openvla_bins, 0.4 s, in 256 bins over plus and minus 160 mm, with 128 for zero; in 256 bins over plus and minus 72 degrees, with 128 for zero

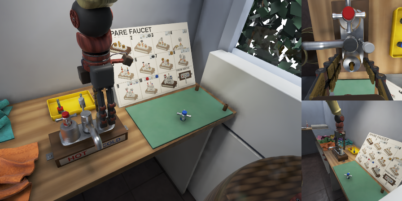R -146 39 550, -9 78 62, -52 -57 63, 59. Camera 1350, 9 -78 -62

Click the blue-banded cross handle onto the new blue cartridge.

129 113 116 128 128 128 114
